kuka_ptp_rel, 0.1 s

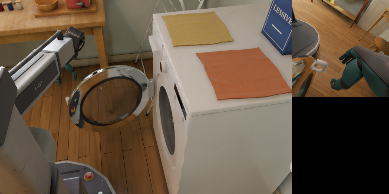R joints 20 80 127 23 -102 -109, 548 -124 576, -20 -14 -97, -8 99 -12, 63, tips 15 10 122, 21 89 123, 4 85 123, -12 86 119, -27 86 105. Torso joints 384. Camera -432 -366 1414, 69 -11 -72, -17 -99 -2

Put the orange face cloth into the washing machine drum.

PTP_REL {A1 1.71, A2 2.44, A3 -12.1, A4 0.62, A5 2.38, A6 2.62}
GRIP(61.9)
SET_index({index_x 0.0, index_y -1.3, index_z 0.5})
